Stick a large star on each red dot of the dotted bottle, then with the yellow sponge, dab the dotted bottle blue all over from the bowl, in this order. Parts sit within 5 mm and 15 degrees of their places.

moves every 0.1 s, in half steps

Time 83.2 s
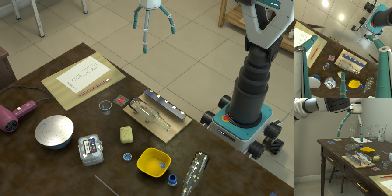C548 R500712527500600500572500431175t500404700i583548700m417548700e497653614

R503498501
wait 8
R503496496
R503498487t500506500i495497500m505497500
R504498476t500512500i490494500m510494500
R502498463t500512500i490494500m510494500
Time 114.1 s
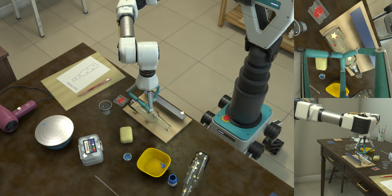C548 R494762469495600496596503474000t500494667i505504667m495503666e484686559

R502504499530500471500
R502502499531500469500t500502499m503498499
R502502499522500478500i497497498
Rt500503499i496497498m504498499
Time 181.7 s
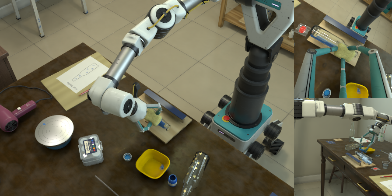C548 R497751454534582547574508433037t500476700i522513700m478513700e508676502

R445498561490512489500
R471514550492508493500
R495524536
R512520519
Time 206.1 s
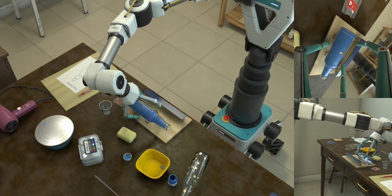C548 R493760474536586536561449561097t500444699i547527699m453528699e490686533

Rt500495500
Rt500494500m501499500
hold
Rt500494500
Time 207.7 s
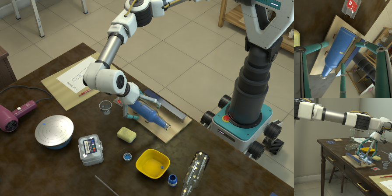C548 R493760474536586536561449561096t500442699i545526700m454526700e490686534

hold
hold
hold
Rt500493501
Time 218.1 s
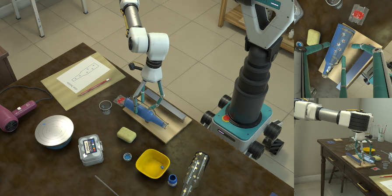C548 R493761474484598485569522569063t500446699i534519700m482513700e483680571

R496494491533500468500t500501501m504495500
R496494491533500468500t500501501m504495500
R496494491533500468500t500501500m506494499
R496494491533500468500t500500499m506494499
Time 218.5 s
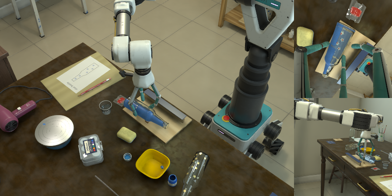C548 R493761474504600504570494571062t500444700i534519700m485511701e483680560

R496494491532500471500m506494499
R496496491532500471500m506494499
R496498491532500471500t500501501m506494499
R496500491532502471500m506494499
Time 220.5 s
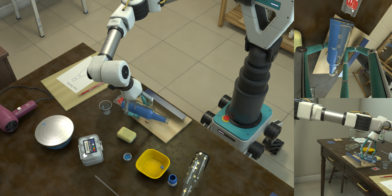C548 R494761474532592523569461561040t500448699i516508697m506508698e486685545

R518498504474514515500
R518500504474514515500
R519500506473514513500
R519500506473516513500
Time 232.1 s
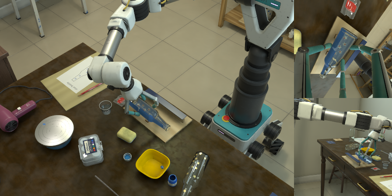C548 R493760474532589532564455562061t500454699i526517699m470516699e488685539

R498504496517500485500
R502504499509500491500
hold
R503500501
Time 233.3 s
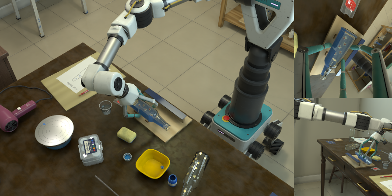C548 R493760474539584538560446559065t500451699i528518700m470517698e490687532

Rt500495500i507503499m492503500
Rt500491500i516508500m484509501
Rt500494500i515507500m487508501
Rt500497500m493505500
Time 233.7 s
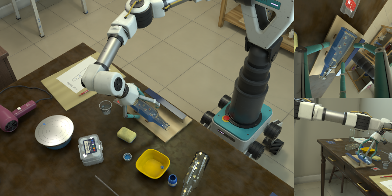C548 R493760474539584538560446559090t500446700i542525700m455525699e490687532

Rt500498500m499501500
R499490498499500503500t500498500
R496478493497500504500
R491456487491500509500
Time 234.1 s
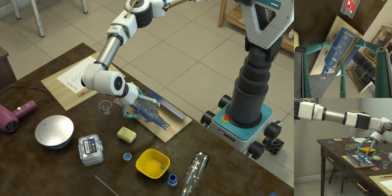C548 R493759474538585537561447559094t500444700i545526699m454526699e490686532

R487438482487504513500t500502500
R483430479486514521500t500503500
R481434476486530525500t500504500e486454530
R479450468489550528500
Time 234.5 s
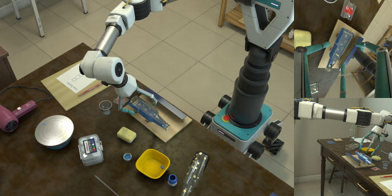C548 R489749469531591528570458558092t500447700i545526699m454526699e488679536

R478464464494566528500
R476476461495574527500
R475480459495578527500
R478482460496580529500
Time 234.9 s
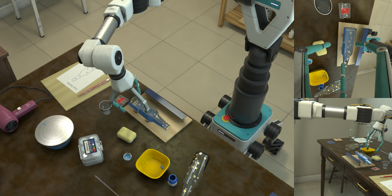C548 R484744462523596514594474524092t500448700i545526699m454526699e487674539

R479484459496580529500
R479494457497580526500
R477506453497578526500
R474534453496572524500
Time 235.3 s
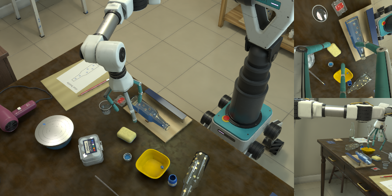C548 R479744454511599504597490477092t500448700i545526699m454526699e487672539

R473558451496562522500
R478562460497548517500
R485550470497534513500
R494526483
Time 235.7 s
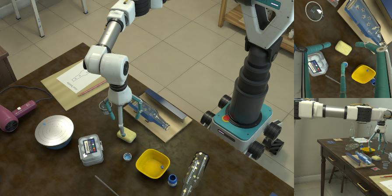C548 R473754446501600501585499447092t500448700i545526699m454526699e489675534

hold
R502500499
hold
hold
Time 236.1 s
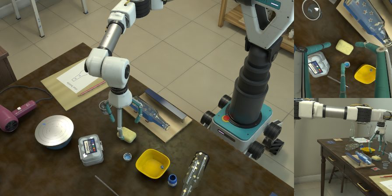C548 R473755445500600500583500445092t500448700i545526699m454526699e489676533

R503508501
R504520500
R504534500
R504542500500502500500
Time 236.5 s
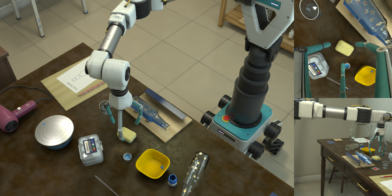C548 R473759445500600500583500445092t500448700i545526699m454526699e489677533

R504544503
R504540503
R503530501
R503522501
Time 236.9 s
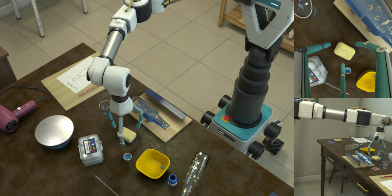C548 R473766445500600500583500444092t500448700i545526699m454526699e489681533

R503512501
hold
hold
hold
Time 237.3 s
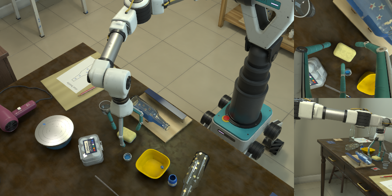C548 R473768445500600500583500444092t500448700i545526699m454526699e490682532

Rt500506500i495497500m505497500
Rt500511500i490494500m510495500
Rt500512500i490494500m511494500
Rt500512500i490494500m511494500
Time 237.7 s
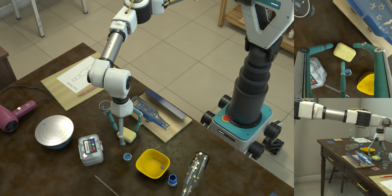C548 R473768445500600500583500444072t500458700i537521699m463521699e490682532

Rt500512500i490494500m510494500
Rt500512500i490494500m510494500
Rt500511500i490494500m510494500
Rt500505499i494497499m506497499
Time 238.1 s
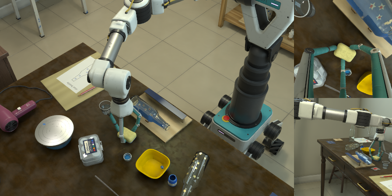C548 R473768445500600500583500444047t500471700i527515700m473515700e490682532

Rt500511497i485492496m515492496
Rt500518495i477487493m522487493
R503494501t500518495i478487493m522487493
R503488501t500515496i481489494m519489494
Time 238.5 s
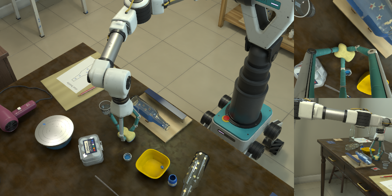C548 R473768445500600500583500444024t500482697i516509698m483509697e490682532

R505474497t500511498i486492496m514492496
R507454492t500506499i492495498m509496498
R514434484t500503500i495497499m505497499
R522416473t500502500i496498499m504498499
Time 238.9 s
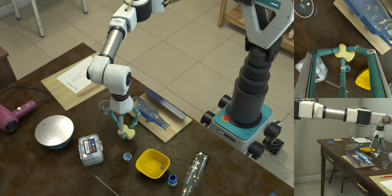C548 R474761444500600500583500444024t500482698i516509698m484509698e490679532

R531412460t500502500i497499499m503498499
R539418447t500502500i497499499m503499499
R547438434t500502500i497499500m503499500
R556462420t500502500i497498500m503499500
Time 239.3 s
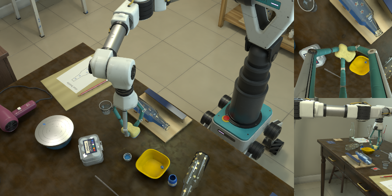C548 R479748435500600500583500444031t500479699i520512699m480511699e493672524

R563480411t500502500m503498500
R566492404501502502500i496498499m503498499
R565496407t500502499i496498499
R562498413
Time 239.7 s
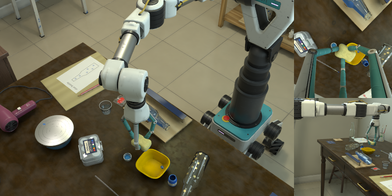C548 R490746419500600501583501444035t500478700i521513700m478513700e504672507

R550498430i497498499
R538498450
R522498473498502501500
R513498489
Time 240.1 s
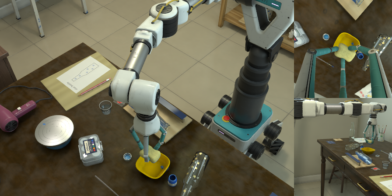C548 R497746409500600501582501443037t500477700i522513700m478513700e513672497

hold
Rm504498499
hold
hold
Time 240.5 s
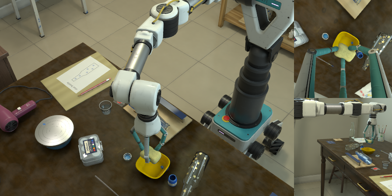C548 R497746408500600500582501443037t500477700i522513700m478513700e514672497

R503516501500506500500
R504536503500512500500
R504562504500518500500
R504574504500520500500
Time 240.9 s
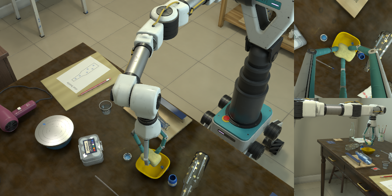C548 R497751408500600500578500438037t500477700i522513700m478513700e514675497

R504578504500516500500
R505570502
R504556503
R503542501
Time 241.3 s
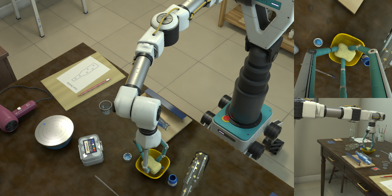C548 R497764409500600501574500433037t500477700i522513700m478513700e515682496

R504528503
R503516501
R503510501
R501508502
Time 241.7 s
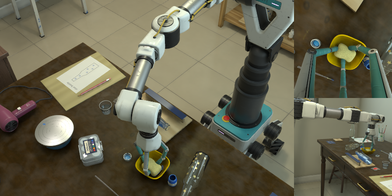C548 R497768409500600500574500433036t500478699i522513700m479513700e515683496

R501506502500500500500
R502500504
R502484504
R501464502
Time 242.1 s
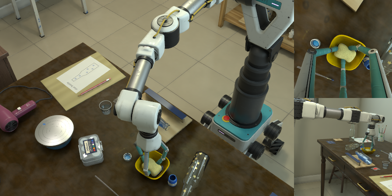C548 R497768409500600500574500433036t500478699i522513700m478513700e515683497

R501434502
R503414501
R504414503t500503500
R505428502
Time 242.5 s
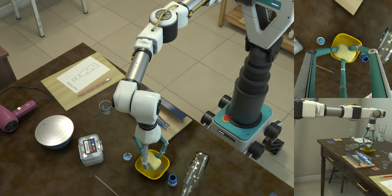C548 R497755409500600500574500433037t500477700i523513700m478513700e513677497

R504454503
R503476501
hold
hold
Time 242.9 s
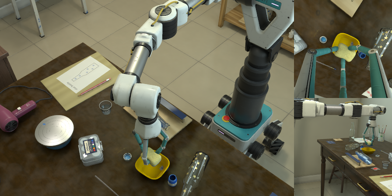C548 R497750409500600500574500433037t500477700i523513700m478513700e513674497

hold
hold
Re505492493
Re507482492
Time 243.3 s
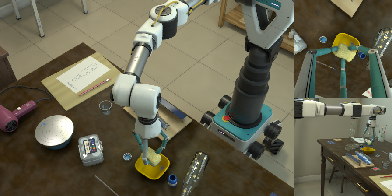C548 R497750409500600500574500433037t500477700i523513700m478513700e513674497

Re507476492
Re508476494
Re508478494
Re508480494
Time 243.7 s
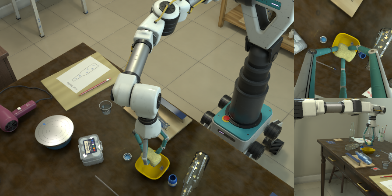C548 R497750409500600500574500433037t500477700i523513700m478513700e513669497

Re510480493
R504496509502500499500
R503492528508500498500
R504490556516500496500
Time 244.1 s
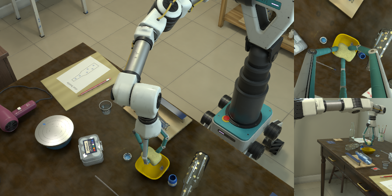C548 R497750410500600502574501433037t500477700i523513700m478513700e514665497

R503486586526502494500
R504484607535502494500
R503482619538502492500
R505482623538502492500
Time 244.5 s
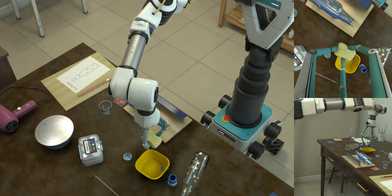C548 R498747428504598519574510433037t500477700i523513700m478513700e509661502

R503482623538502492500
R503488614538502490500
R503500586534504483500
R502514553530506476500
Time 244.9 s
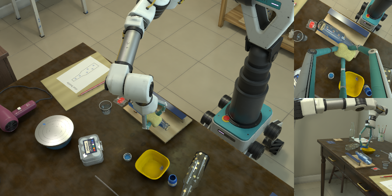C548 R499745449511591539574519435037t500477700i523513700m478513700e504660508

R500532522524508468500
R502542508521508465500e555602435
R502540504515508468500e566600431
R506530499507504479500e556576445
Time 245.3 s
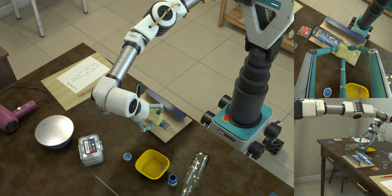C548 R500751453531581550573513433037t500477700i523513700m478513700e511675499

R517528503e519536479
R523530511e492506506
R519524515500500500500e487498511
R506502508498500501500e493500504
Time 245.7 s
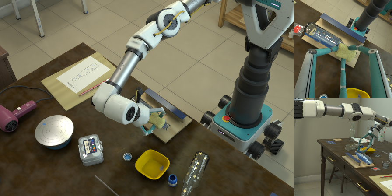C548 R502756453535579550574510433037t500477700i523513700m478513700e512677498

R496476496497500504500e504498498
R480460496493502504500e492494506
R460462518491506500500e470492529
R442474545488510495500e444494555
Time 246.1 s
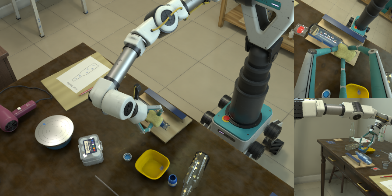C548 R499752453534581547573509432037t500477700i523513700m478513700e510674500

R435490566488510490500
R448502566490510489500
R477516552
R502524530
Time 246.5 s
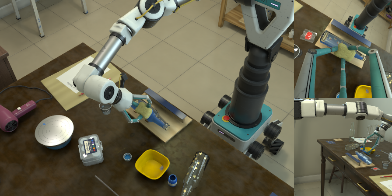C548 R490752463541582540569501428037t500477700i523513700m478513700e499673513

R512518514
R507504501
R494486492503500496500
R481476494504500496500
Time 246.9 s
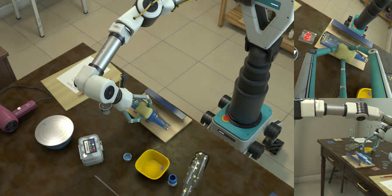C548 R490754464542581540569500428037t500477700i523513700m478513700e499674514

R464478513
R453484539
R447494560
R456504560
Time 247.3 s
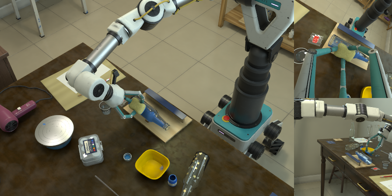C548 R482751469543580541569500428037t500477700i523513700m478513700e499675514

R481518547
R504522531
R513516516
R507500505499500503500
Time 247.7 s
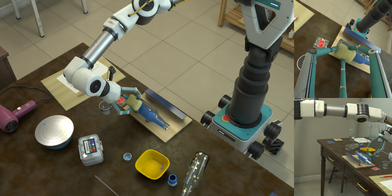C548 R480754475543580541569500428037t500477700i522513700m478513700e495674520

R501480497495500507500
R499466498487500513500
R504462504479500521500
R513468513475500526500
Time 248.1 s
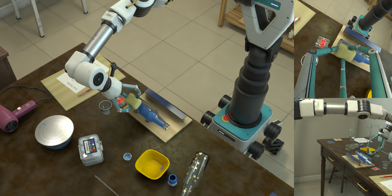C548 R479751475537585537569501428037t500477700i522513700m478513700e492667527

R522476518471500528500
R525482519470500529500e469456612
R525484519470500529500
R525486519470500529500
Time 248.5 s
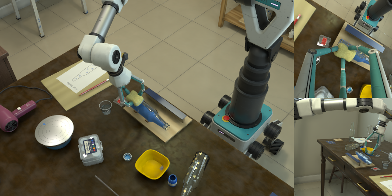C548 R481749477521596521569501428037t500477700i522513700m478513700e486656546

R526488521471500528500
R527492522471500528500
R525498523471500528500
R523508520475500526500
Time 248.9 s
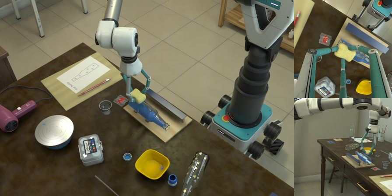C548 R484748480503600504569500428037t500477700i522513700m478513700e485651563

R516522510484500517500
R508530503
R504524498498500501500
R502504499
